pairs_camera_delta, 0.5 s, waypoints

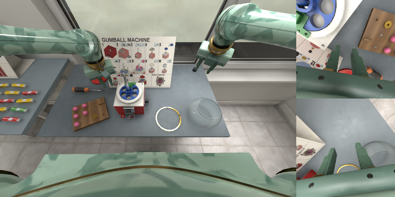R 262 -141 470, 10 33 94, 87 43 -25, 42. L -206 -73 506, 0 53 85, -90 37 -22, 25. Base. Head 0 60. Camera 559, 0 -50 -86

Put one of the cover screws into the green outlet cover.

R: position x=+0 y=+0 z=+0 | L: position x=-127 y=+86 z=+65 rotation rx=+1.1 ry=-15.0 rz=-23.0 | base forward=+0 left=+0 turn_left=+0.0
